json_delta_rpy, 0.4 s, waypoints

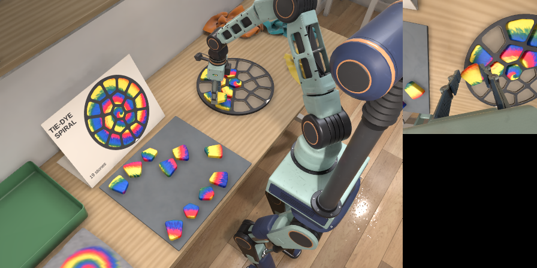R 504 -118 79, 0 1 -100, 43 -90 -1, 55. Base. Camera -95 760 1224, 36 -47 -80, -79 -61 0

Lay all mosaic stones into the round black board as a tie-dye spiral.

{"arm": {"position": {"x": 37.9, "y": -93.7, "z": -0.2}, "rotation": {"roll": -0.4, "pitch": -0.4, "yaw": -28.2}, "grip": 0.38}, "base": {"forward": -0.2, "left": 0.0, "turn_left": 0.0}}
